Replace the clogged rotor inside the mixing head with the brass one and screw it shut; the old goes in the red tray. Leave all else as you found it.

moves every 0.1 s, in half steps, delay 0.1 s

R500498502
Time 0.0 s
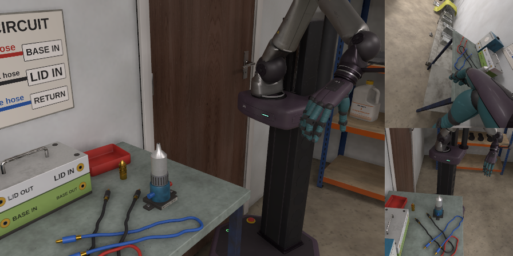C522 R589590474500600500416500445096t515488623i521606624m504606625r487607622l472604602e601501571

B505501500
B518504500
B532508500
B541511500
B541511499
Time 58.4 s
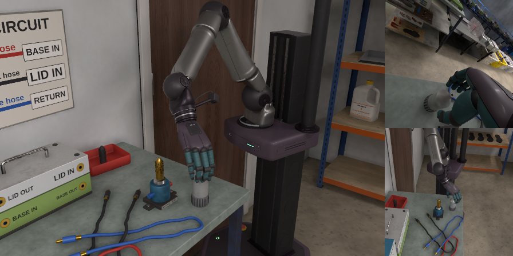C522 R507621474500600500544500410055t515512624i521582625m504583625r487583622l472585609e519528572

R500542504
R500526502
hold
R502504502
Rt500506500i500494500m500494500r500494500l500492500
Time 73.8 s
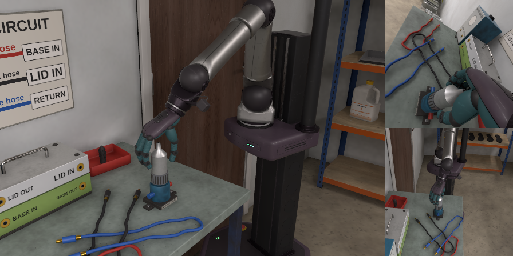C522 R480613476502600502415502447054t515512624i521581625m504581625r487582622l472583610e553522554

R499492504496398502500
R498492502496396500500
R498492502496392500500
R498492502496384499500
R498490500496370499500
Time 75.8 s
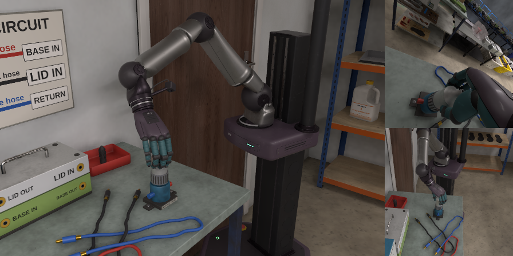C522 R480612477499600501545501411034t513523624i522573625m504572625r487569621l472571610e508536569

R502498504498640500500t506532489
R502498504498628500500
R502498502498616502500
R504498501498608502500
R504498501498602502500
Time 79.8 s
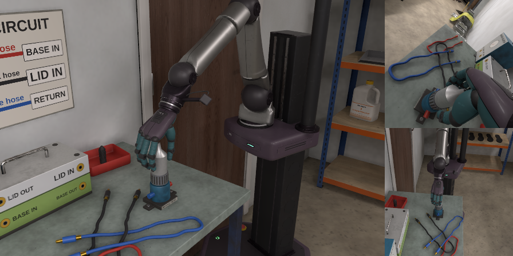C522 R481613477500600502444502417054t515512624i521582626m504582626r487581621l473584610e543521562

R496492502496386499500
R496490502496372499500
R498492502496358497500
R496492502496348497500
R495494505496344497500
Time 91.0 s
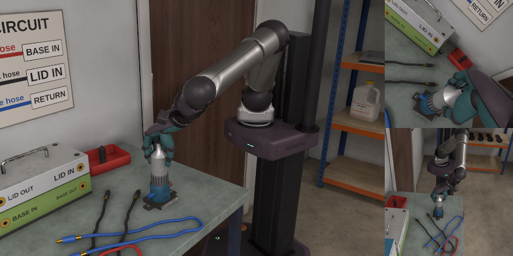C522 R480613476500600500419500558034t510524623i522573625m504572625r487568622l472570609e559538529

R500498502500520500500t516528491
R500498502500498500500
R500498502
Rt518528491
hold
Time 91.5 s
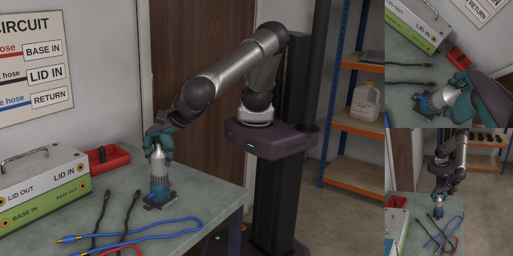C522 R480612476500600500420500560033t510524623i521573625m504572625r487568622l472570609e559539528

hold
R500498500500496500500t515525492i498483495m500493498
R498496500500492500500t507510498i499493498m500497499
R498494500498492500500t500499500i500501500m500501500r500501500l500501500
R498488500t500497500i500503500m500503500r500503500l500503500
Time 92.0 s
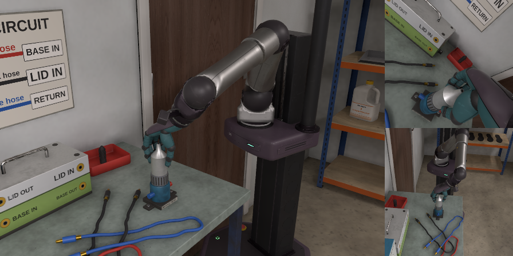C522 R480612476500600500417500556035t511523623i521574625m504572625r487569622l472570609e559538529

R500470500t500496500i500504500m500505500r500505500l500505500
R500446502500500500500t502484500i500514500m500513500r500516500l500517500
R502418504t503482500i500515500m500515500r500515501l501516500
R503398506500498500500t503487500i500509500m500511500r500514500
R507388511500488500500t502495500l501503500
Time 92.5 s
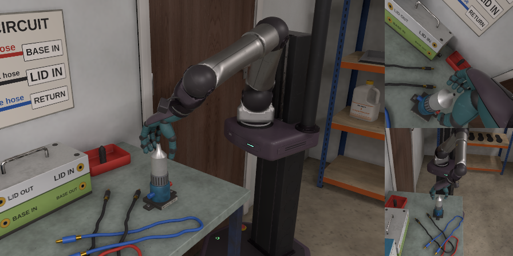C522 R480604476500600500417500555067t513506624i521589625m503587625r487585622l473587609e559536531

R512390519500474500500l500503499
R527404535500460500500l499503499
R540420549500448500500t501500500
R557438570500436500500l499503499
R566454580500430500500
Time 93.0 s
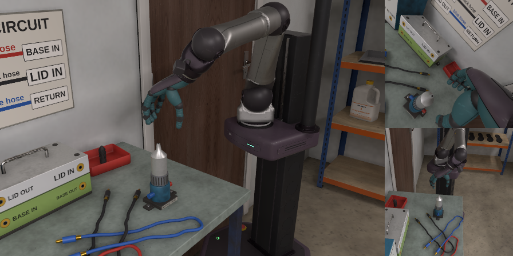C522 R484584481500600500407500536070t515504624i521589625m503590625r487589622l473588609e562527544

R569466584500432500500
R566474580500440500500
R559480569500452500500
R547484557500466500500
R531488536
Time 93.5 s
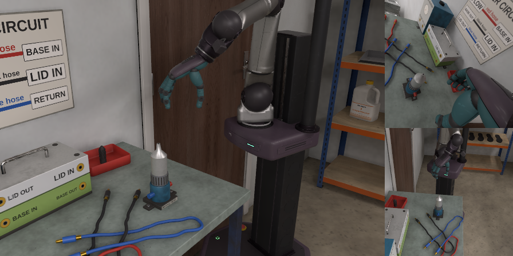C522 R496578496500600499400500495070t515504624i521589625m503590625r487589622l473590609e564515577

hold
hold
hold
R500500504
hold
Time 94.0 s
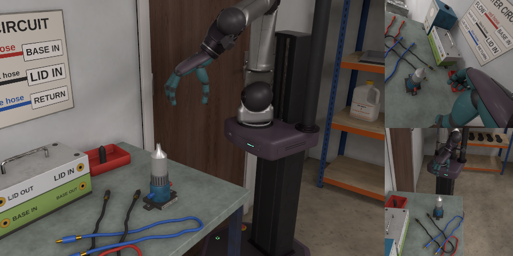C522 R499577499500600499401500489070t515504624i521589625m503590625r487589622l473590609e563514586

hold
hold
hold
hold
hold
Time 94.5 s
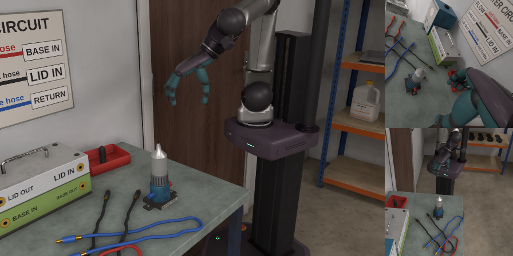C522 R499577499500600499401500489070t515504624i521589625m503590625r487589622l473590609e563514586

done
